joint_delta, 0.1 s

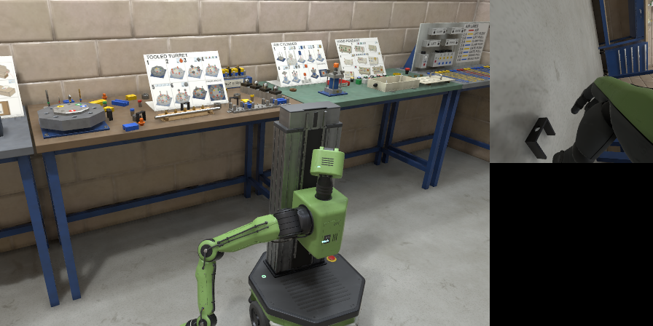R joints -51 51 79 -67 93, -23 -640 71, -61 -22 -76, 25 -97 9, 45, tips 15 6 124, 15 87 125, 6 44 74, -10 40 66. Torso joints 80. Base. Camera 1221 -846 1472, -84 36 -41, 38 92 3

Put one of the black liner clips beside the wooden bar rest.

R499501502500502501t500500500i500500500m500500500r500500500 T494 B500500500
